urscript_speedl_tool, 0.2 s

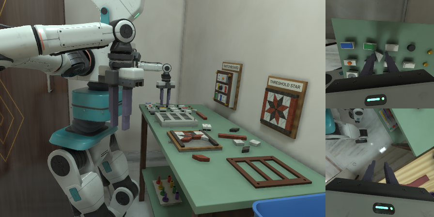R -114 211 622, 0 100 0, 85 0 -52, 33. L 35 362 1570, 0 100 0, 91 0 42, 38. Base. Camera 392, 1 25 97, 100 -6 0

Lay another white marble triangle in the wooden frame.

speedl(in_tool([0.000, 0.000, 0.000, 0.00, 0.00, 0.00]), a=5) # right
rq_move(189) # right
speedl(in_tool([-0.002, 0.000, 0.017, 0.01, 0.00, -0.35]), a=5) # left
rq_move(191) # left
set_base([0.000, 0.000, 0.00])
